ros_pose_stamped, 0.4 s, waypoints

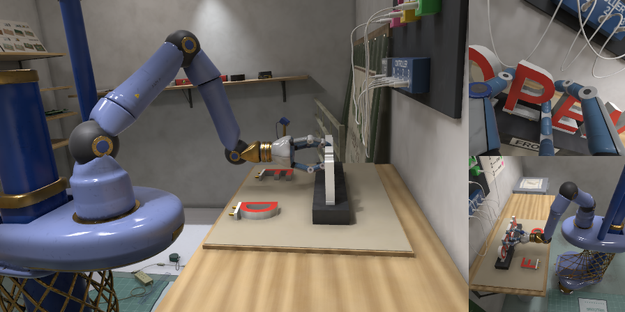R 563 303 128, 100 8 -2, 8 -99 -8, 56, tips 0 -62 147, 17 12 147, -23 12 147. Base. Camera 645 -701 379, -32 92 -24, 95 31 -9
pose: {position: {x: 0.5629, y: 0.3026, z: 0.1275}, orientation: {x: -0.715, y: -0.001, z: -0.697, w: 0.056}}
gripper: {position: 0.0560}
thumb: {thumb_x: 0.0000, thumb_y: -0.0616, thumb_z: 0.1470}
index: {index_x: 0.0174, index_y: 0.0115, index_z: 0.1466}
middle: {middle_x: -0.0226, middle_y: 0.0117, middle_z: 0.1468}
base: {forward: 0.0000, left: 0.0000, turn_left: 0.000}

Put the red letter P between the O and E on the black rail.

pose: {position: {x: 0.5624, y: 0.3025, z: 0.1195}, orientation: {x: -0.715, y: 0.000, z: -0.697, w: 0.057}}
gripper: {position: 0.0412}
thumb: {thumb_x: 0.0000, thumb_y: -0.0540, thumb_z: 0.1477}
index: {index_x: 0.0132, index_y: 0.0060, index_z: 0.1441}
middle: {middle_x: -0.0183, middle_y: 0.0070, middle_z: 0.1450}
base: {forward: 0.0001, left: -0.0001, turn_left: 0.000}
